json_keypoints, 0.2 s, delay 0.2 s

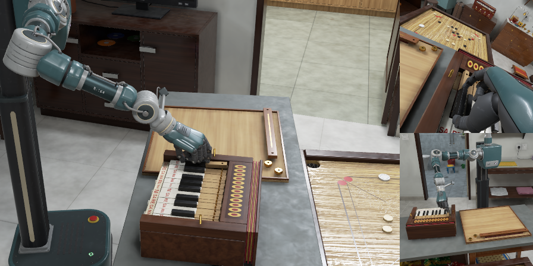R 477 -535 130, 16 17 -97, 94 -34 9, 34, tips 16 13 124, 22 81 126, 6 43 74, -10 40 66, -21 39 60. Base. Camera 310 -1855 960, 12 86 -49, 99 -12 2
{"arm": {"points": [458.5, -556.0, 246.7, 452.1, -526.2, 127.6, 502.7, -544.4, 132.5], "thumb": [16.3, 13.4, 124.4], "index": [22.1, 81.4, 125.9], "middle": [6.0, 43.3, 74.4], "ring": [-9.8, 40.0, 66.0], "little": [-21.4, 39.0, 59.6]}, "base": [0.0, 0.0, 0.000]}

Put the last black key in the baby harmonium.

{"arm": {"points": [466.7, -536.5, 245.2, 461.4, -521.9, 124.7, 497.3, -535.7, 127.6], "thumb": [15.9, 24.1, 123.6], "index": [21.3, 70.7, 124.8], "middle": [6.0, 43.7, 73.9], "little": [-21.2, 39.0, 59.7]}}
